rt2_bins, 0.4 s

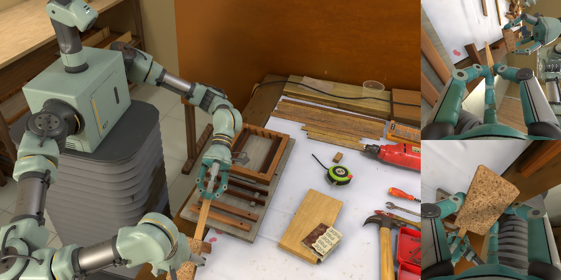R 454 -359 114, 0 40 -92, -100 0 0, 56, tips 0 -53 146, 20 19 144, -20 19 143. L 474 -163 134, 0 -89 -45, 19 -44 88, 3, tips 0 12 147, 6 -6 144, -5 -6 145. Base. Camera 668 -801 911, -21 73 -65, 96 27 -1

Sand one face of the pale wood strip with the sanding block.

0 128 128 128 128 128 128 181 128 128 128 128 128 128 128 128 128 128 128 128 150 248 198 255 128 125 127 125 129 126 131 129 126 128 128 128
